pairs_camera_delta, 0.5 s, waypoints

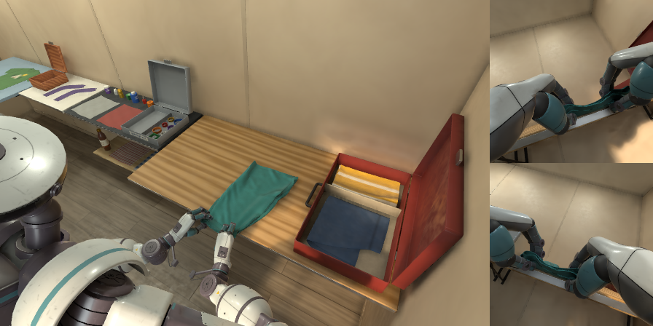R -72 294 1161, 14 -21 97, 23 -94 -23, 7, tips 22 44 152, 29 71 154, 6 73 155. L -166 258 1205, 72 -1 69, -22 94 24, 1, tips 23 -52 150, 30 -74 153, 6 -74 152. Base. Camera 1006, -4 -74 -67

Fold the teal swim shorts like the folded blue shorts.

R: position x=+0 y=+0 z=-2 grip=-7 thumb thumb_x=+4 thumb_y=+33 thumb_z=-15 index index_x=-1 index_y=-23 index_z=-9 middle middle_x=+0 middle_y=-13 middle_z=-6 | L: position x=-1 y=+0 z=-1 rotation rx=-0.1 ry=-0.1 rz=+0.0 grip=-1 thumb thumb_x=+3 thumb_y=-25 thumb_z=-11 index index_x=-1 index_y=+23 index_z=-9 middle middle_x=+1 middle_y=+9 middle_z=-3 | base forward=+0 left=+0 turn_left=+0.0
